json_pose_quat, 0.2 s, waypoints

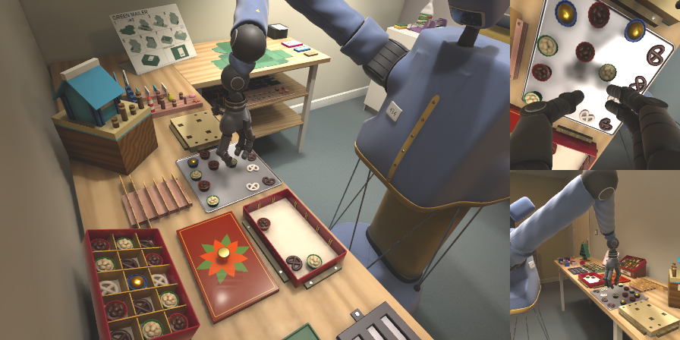R 652 -139 78, 0 1 -100, -82 -57 -1, 37, tips 0 -30 177, 15 29 178, -15 29 178. Base. Camera 855 598 674, -27 -71 -65, -95 31 5
{"arm": {"position": [0.652, -0.139, 0.078], "rotation": [0.006, -0.887, 0.463, 0.003], "gripper": 0.037, "thumb": [0.000, -0.030, 0.177], "index": [0.015, 0.029, 0.178], "middle": [-0.015, 0.029, 0.178]}, "base": [0.000, 0.000, 0.000]}

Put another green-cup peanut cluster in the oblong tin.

{"arm": {"position": [0.654, -0.175, 0.076], "rotation": [0.003, -0.854, 0.520, 0.000], "thumb": [0.000, -0.031, 0.177]}}
